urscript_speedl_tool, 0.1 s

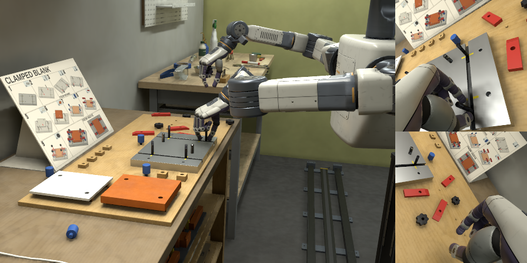R 56 318 1689, 0 100 0, -95 0 -32, 7, tips 15 31 125, 15 62 126, 6 43 74, -10 40 66, -21 40 59. L 34 443 1425, -5 100 2, 100 5 7, 7, tips 15 -31 124, 16 -62 125, 7 -44 74, -10 -40 66, -22 -39 59. Base. Camera 494, 1 29 96, 100 -3 0

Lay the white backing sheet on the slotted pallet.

speedl(in_tool([0.000, 0.000, 0.000, 0.00, 0.00, 0.00]), a=5) # right
rq_move(237) # right
set_thumb([0.000, 0.000, 0.000]) # right
set_index([0.000, 0.000, 0.000]) # right
set_middle([0.000, 0.000, 0.000]) # right
set_ring([0.000, 0.000, 0.000]) # right
set_little([0.000, 0.000, 0.000]) # right
speedl(in_tool([0.014, -0.047, 0.001, 0.00, 0.00, 0.00]), a=5) # left
rq_move(236) # left
set_thumb([0.000, 0.000, 0.000]) # left
set_index([0.000, 0.000, 0.000]) # left
set_middle([0.000, 0.000, 0.000]) # left
set_ring([0.000, 0.000, 0.000]) # left
set_little([0.000, 0.000, 0.000]) # left
set_base([0.000, 0.000, 0.00])
